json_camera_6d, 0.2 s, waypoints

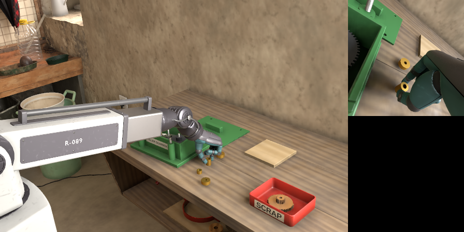R 120 149 1370, 8 90 43, 87 -27 41, 0, tips 15 34 122, 16 61 122, 7 34 82, -9 30 75, -17 31 65. Base. Camera 743, -7 -90 -42
{"arm": {"position": [0.120, 0.149, 1.370], "rotation": [-0.482, -0.341, 0.807, 0.873, -0.266, 0.409], "gripper": 0.000, "thumb": [0.015, 0.034, 0.122], "index": [0.016, 0.061, 0.122], "middle": [0.007, 0.034, 0.082], "ring": [-0.009, 0.030, 0.075], "little": [-0.017, 0.031, 0.065]}, "base": [0.000, 0.000, 0.000]}

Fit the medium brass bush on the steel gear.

{"arm": {"position": [0.120, 0.149, 1.370], "rotation": [-0.482, -0.341, 0.807, 0.873, -0.266, 0.409], "gripper": 0.000, "thumb": [0.016, 0.049, 0.116], "index": [0.018, 0.046, 0.118], "middle": [0.007, 0.033, 0.079], "ring": [-0.009, 0.030, 0.072], "little": [-0.016, 0.030, 0.061]}, "base": [0.000, 0.000, 0.000]}
